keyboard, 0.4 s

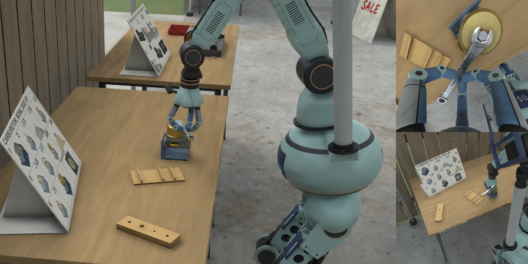R -10 732 1772, -3 100 -1, 95 4 30, 7, tips 0 -19 133, 6 5 133, -7 5 132. Base. Camera 852, 1 38 92, 100 -4 0

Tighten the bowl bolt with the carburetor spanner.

> d2 r1 q1 x7
